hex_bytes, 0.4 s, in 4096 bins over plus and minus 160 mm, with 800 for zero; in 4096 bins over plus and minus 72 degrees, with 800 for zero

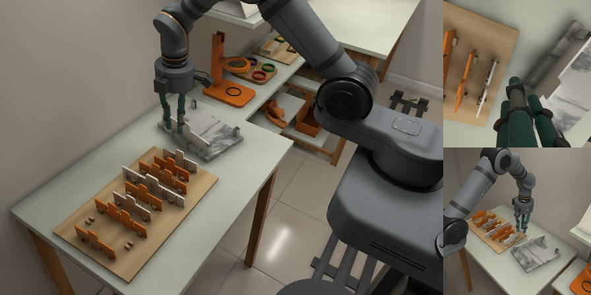R -88 618 787, 0 100 1, -54 0 84, 28. Camera 1535, 4 66 75, 100 -7 0

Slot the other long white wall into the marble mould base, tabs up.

990686800809801BB9C82
